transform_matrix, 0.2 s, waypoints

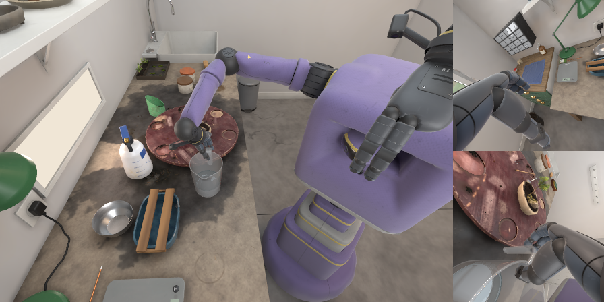R 387 -469 119, -16 36 -92, -78 -62 -11, 39, tips 17 14 105, 26 69 106, 7 69 106. L 477 -4 524, 0 0 -100, -100 0 0, 83, tips 17 11 104, 26 -92 107, 7 -92 107. Camera 792 -12 740, -53 -47 -71, -68 74 1
right matrix: 0.609 -0.777 -0.161 0.387 -0.696 -0.621 0.362 -0.469 -0.381 -0.108 -0.918 0.119; gripper: 0.039; thumb: 0.017 0.014 0.105; index: 0.026 0.069 0.106; middle: 0.007 0.069 0.106
left matrix: 0.001 -1.000 -0.004 0.477 -1.000 -0.001 0.003 -0.004 -0.003 0.004 -1.000 0.524; gripper: 0.083; thumb: 0.017 0.011 0.104; index: 0.026 -0.092 0.107; middle: 0.007 -0.092 0.107

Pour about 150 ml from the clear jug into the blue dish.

right matrix: 0.610 -0.777 -0.159 0.387 -0.695 -0.620 0.364 -0.470 -0.381 -0.111 -0.918 0.120; gripper: 0.024; thumb: 0.020 0.047 0.096; index: 0.026 0.044 0.098; middle: 0.007 0.055 0.103
